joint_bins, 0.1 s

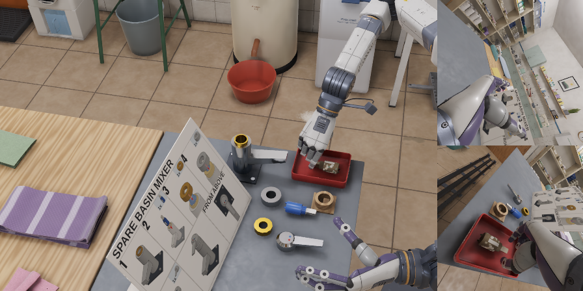R joints 86 78 -105 130 71 -38 -5, 425 -233 42, 14 -7 -99, 51 86 1, 24, tips 15 20 124, 15 74 126, 6 43 74, -10 40 66, -21 39 60. L joints 16 16 10 143 22 -68 109, 520 233 337, 72 -67 15, -69 -70 18, 96, tips 15 12 123, 21 -106 124, 4 -106 125, -13 -107 122, -28 -104 102. Torso joints 647. Camera 685 781 1218, 0 -68 -73, -99 8 -7

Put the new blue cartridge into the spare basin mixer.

129 120 132 131 117 124 140 63 128 128 128 128 128 128 128 128 128 128 128 128 128 128 128 128 128 128 128 128 128 128 255 128 128 128 128 128 128 128 128 128 128 128 128 128 128 128 128
